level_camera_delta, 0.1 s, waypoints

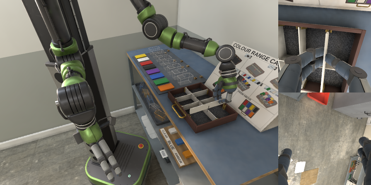R -140 469 262, 33 83 -45, 50 -56 -67, 126, tips 0 -75 146, 12 74 147, -12 74 147. L 354 549 616, -5 99 14, 30 14 -94, 0, tips 0 8 144, 12 -7 146, -12 -7 146. Base. Camera 643, -5 60 79, 100 9 0

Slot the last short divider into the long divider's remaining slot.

R500500501i500500500m500500500 L501505501500501500500t500487494i500513494m500512494 B500500500
